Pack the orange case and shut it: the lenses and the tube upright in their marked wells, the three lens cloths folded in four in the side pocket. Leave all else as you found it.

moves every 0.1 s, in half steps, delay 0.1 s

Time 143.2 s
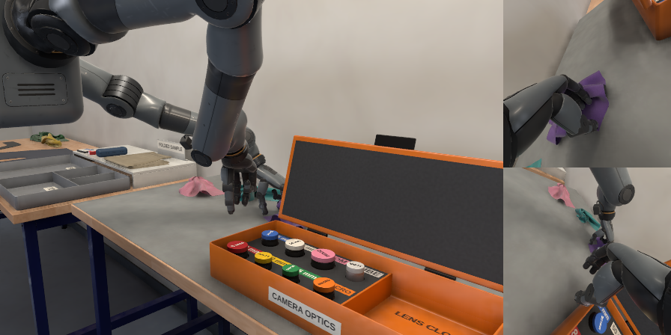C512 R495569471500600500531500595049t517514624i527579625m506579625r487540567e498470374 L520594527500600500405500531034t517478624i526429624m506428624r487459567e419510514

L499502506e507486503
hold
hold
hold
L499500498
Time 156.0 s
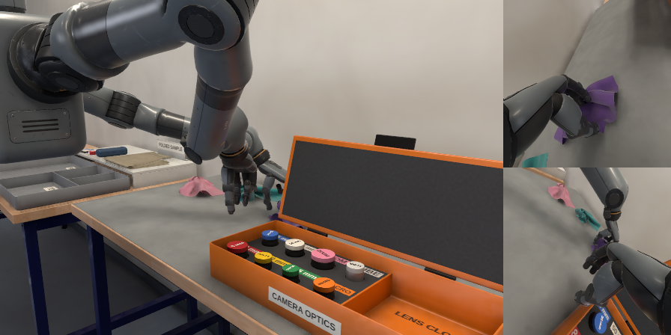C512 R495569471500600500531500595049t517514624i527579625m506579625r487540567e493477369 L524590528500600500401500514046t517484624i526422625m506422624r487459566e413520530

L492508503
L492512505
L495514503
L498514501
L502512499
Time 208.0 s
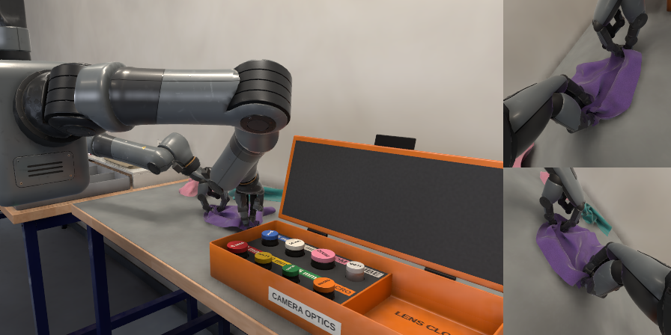C512 R501592505500600502527498596000t517542621i524555624m506551622r486543557e507506400 L474596536501600500402501479007t517464622i525440624m506440624r486457556e363540557

Lm500503499
hold
hold
Li500501500
hold
hold
Lt500498500i500501500m500501500
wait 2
Lt500498499i500502500m500501500
hold
Lt500498499
Lm500501500
Lt500498500
Li500502500
Lm500501500
Lt500497500m500502500
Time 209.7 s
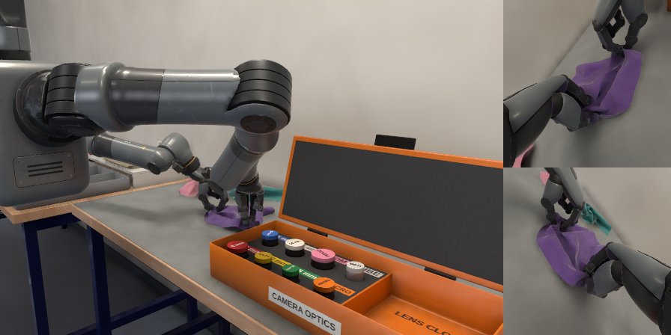C512 R501592505500600502527498596000t517542621i524555624m506551622r486543557e507506400 L474596536501600500402501479000t517461622i524443624m506444624r486457556e363540557

Lt500497499i500503499
Lt500496499m500503499
hold
Li500503499
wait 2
R500498500t503523489i499485494m500489494 L500498500t501491497i500506498m500504498r500500501
R501496502t503521491i499486495m500490495 L500494500t502486495i499508497m500507497
R504496502t502519492i499487495m500491496 L499488503
R504494502t502518492i499488495m500492496 L499484503
R503492505t502517493 L501480502i499508497r500500499
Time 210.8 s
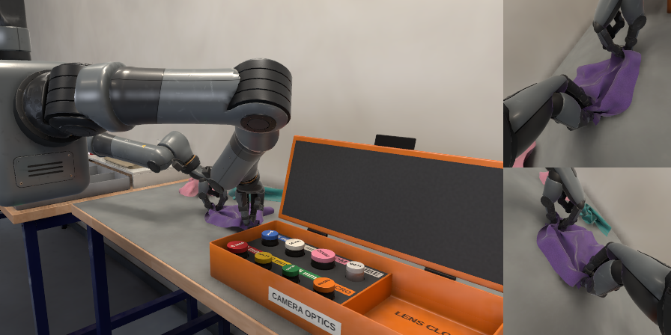C512 R501591505500600502527498596000t517542622i524554624m506551623r486543557e507506400 L474594537501600500402501479000t517460622i524444624m506445623r486457557e363539557

R504490507m500492496 L502476503t502486494
R505490504t502516494i499489496 L502478503m500507497
R504492502m500493497 L501482502
R502494503 L500488500t502486495
L498490501
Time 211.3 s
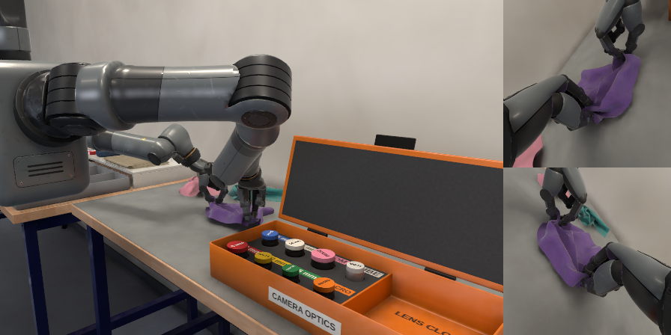C512 R502589506500600502527498596000t517541622i524554625m506551623r486543557e507504401 L475589537501600500402501479000t517460622i524444624m506446623r486457556e363537558

Li499509497
R500498500
hold
Lt502485494
hold
R500496500t502515494 L500496500e502488503
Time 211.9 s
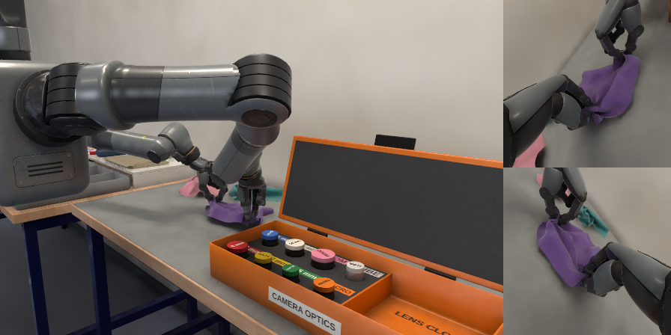C512 R502589507500600502527498596000t517541622i524554625m506551624r486543557e507504401 L474588538501600500402501479000t517460622i524444624m506446624r486457556e363536558

R500486500e500486500 L500486500e502480503
R500470500e500472500 L500470500e501470502
R500456500e499460498 L500456500e500462500
R500448500e499452498 L500448500e500454500
R499452498e500452500 L499452498e500454500
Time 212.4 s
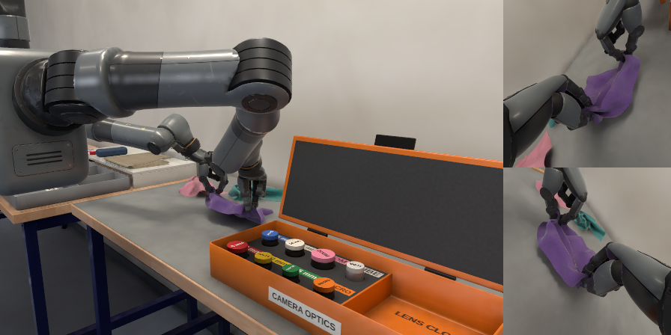C512 R502580507500600502527498596000t517541622i524554625m506551624r486543557e507496400 L475580538501600500402501479000t517460622i524444624m506446624r486457556e363528559

R499456498e500454500 L500456500e500454500
R500458500e500456500 L500458500e500456500
R500456500e500458500 L500456500e500458500
R500458500e500458500 L499458498e500458500
R500470500e501466502 L499470498e499464498
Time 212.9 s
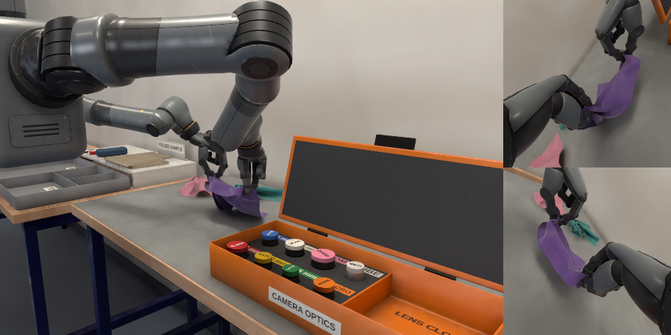C512 R502569507500600502527498596000t517541622i524554625m506551624r486543557e507486400 L475569538501600500402501479000t517460622i524444624m506446624r486457556e363518559

R500486500e500480504 L500484500e499478498
hold
hold
hold
hold
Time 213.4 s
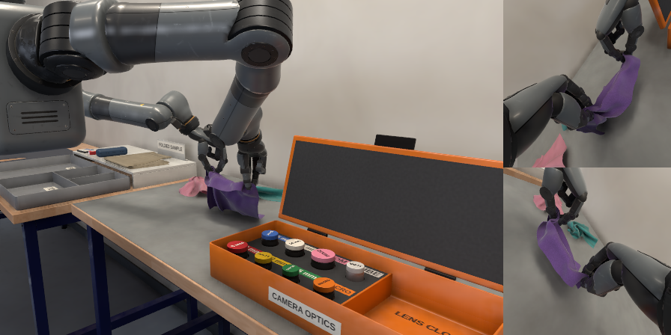C512 R502566507500600502527498596000t517541622i524554625m506551624r486543557e507481401 L475566538501600500402501479000t517460622i524444624m506446624r486457556e363513559

hold
hold
R500492504 L500494504
R501484509 L501486509
R503474515 L503474515
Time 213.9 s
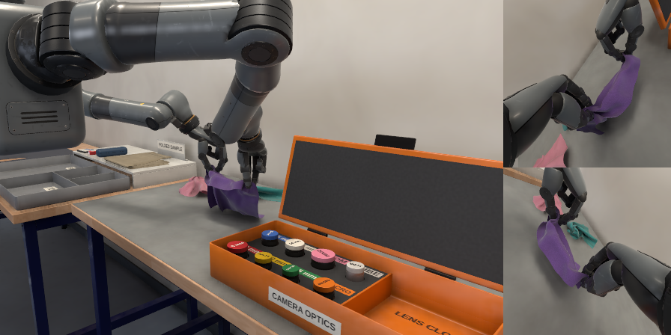C512 R502565507500600502527498596000t517541622i524554625m506551624r486543557e507480401 L475565538501600500402501479000t517460622i524444624m506446624r486457556e363512559

R503468519 L502466518
R503458524 L503458524
R506452527 L506452527
R505448530 L505448530
R505448530 L505446530
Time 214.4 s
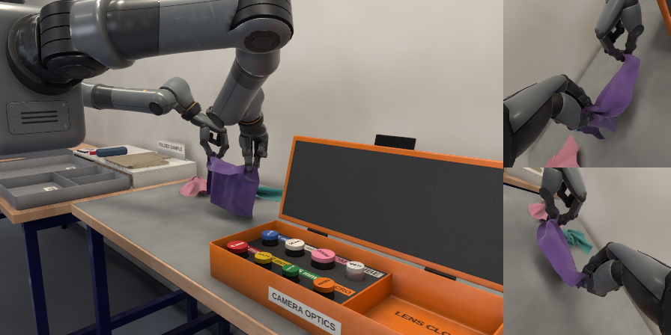C512 R503554514500600502527498596000t517541622i524554625m506551624r486543557e507475405 L476553545502600500402502479000t517460622i524444624m506446624r486457556e363506561

R505446530 L505448530
R507448529 L505448530
R505456526 L505456526
R504462521e496478517 L504462521
R504472517e497482514 L503472515
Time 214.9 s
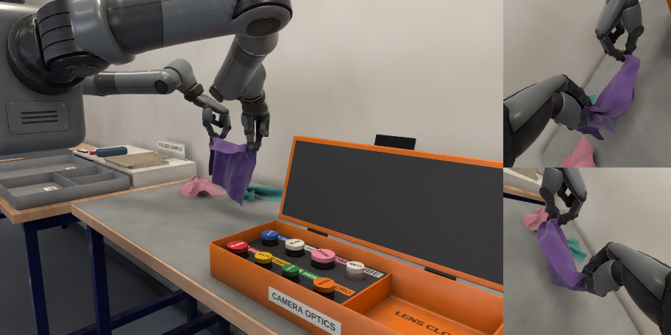C512 R505541521500600501527499596000t517541622i524554625m506551624r486543557e506469410 L477541552501600500402501479000t517460622i524444624m506446624r486457556e363500563

R503480512e498488511 L502480511
R500490504 L500490504
hold
R500500500
hold
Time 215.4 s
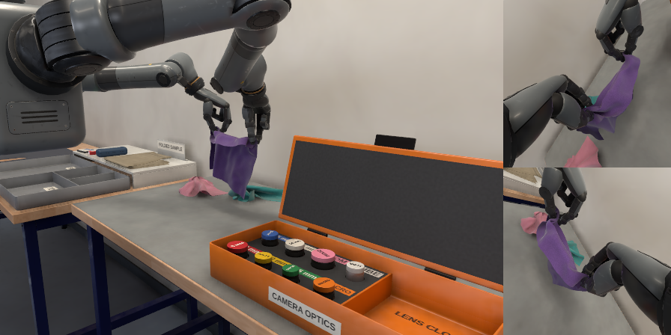C512 R505539523500600502527498596000t517541622i524554625m506551624r486543557e506467411 L477538554501600500402501479000t517460622i524444624m506446624r486457556e363498563

hold
hold
hold
hold
hold
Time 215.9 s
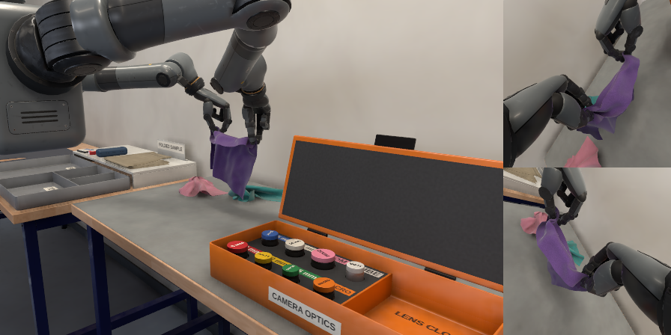C512 R505539523500600502527498596000t517541622i524554625m506551624r486543557e506467411 L477538554501600500402501479000t517460622i524444624m506446624r486457556e363498563

hold
hold
hold
hold
hold
R505498504 L506502506
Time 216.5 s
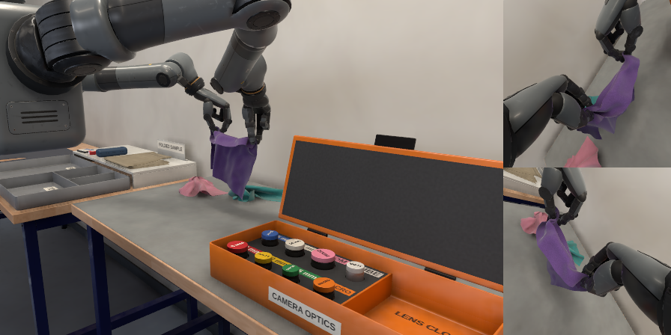C512 R505539523500600502527498596000t517541622i524554625m506551624r486543557e506467411 L478538554501600500402501479000t517460622i524444624m506446624r486457556e363498563

R512498511 L512502511
R519500519 L519502519
R527504523 L525506524
R529514527 L528518525e525498498
R527526523 L527530523e521508496
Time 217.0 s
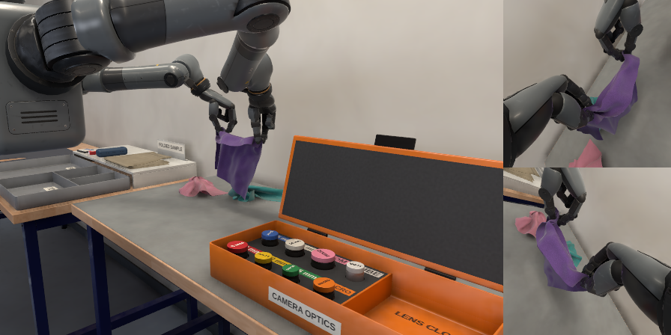C512 R511540528500600502527499596000t517541622i524554625m506551624r486543557e506468416 L483541558501600500402501479000t517460622i524444624m506446624r486457556e368498562

R512540511 L516540514e511518495
R500548500501500497500 L500550500
R489550490 L489550490
R482550483 L483550485
R477550479 L478548481
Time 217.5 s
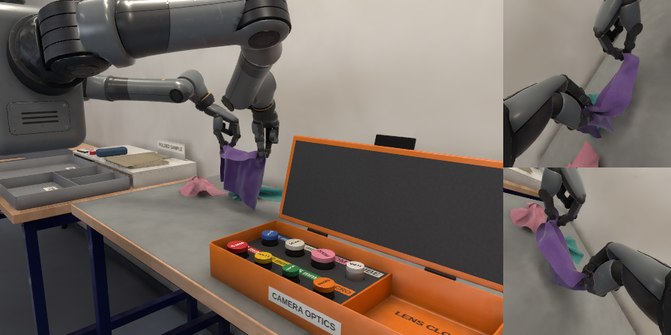C512 R511552528501600501527498596000t517541622i524554625m506551624r486543557e507475418 L483553559501600500402501479000t517460622i524444624m506446624r486457556e368504561

R477548479e503522491 L477548479
R476546477 L476546477
R473544477 L475544476
R475544476 L473544477
R473542477 L473542477
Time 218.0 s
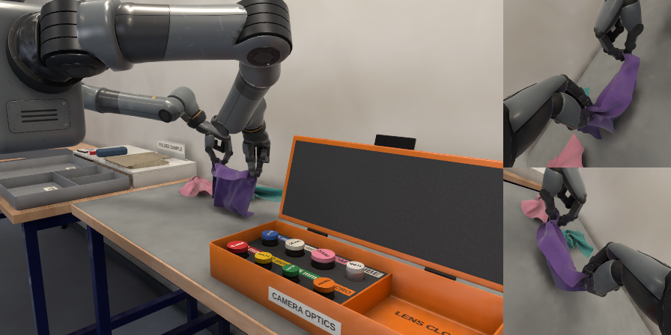C512 R504565522501600502527498596000t517541622i524554625m506551624r486543557e508483414 L477565553501600500402501479000t517460622i524444624m506446624r486457556e362510560

R472542475 L473542477
R471542473 L472542475
R470538472501500502500 L469540474
R469536470 L467538471
R466534469 L467534471
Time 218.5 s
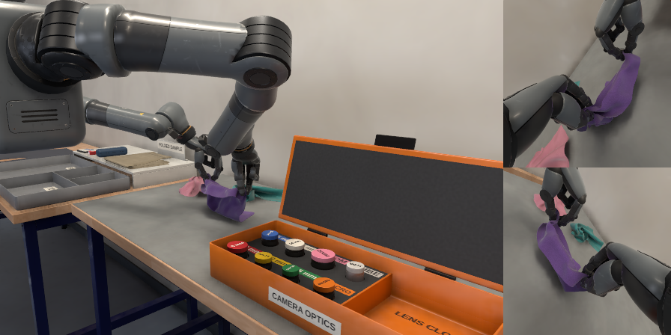C512 R496575515500600502527498596000t517541622i524554625m506551624r486543557e507491409 L469576546501600500402501479000t517460622i524444624m506446624r486457556e356516557

R466534469e497520485 L466532469e474514493
R464532471 L466532469e474512493
R466530469 L465532468
R465528468498500501500 L466530469
R464528466 L464528466
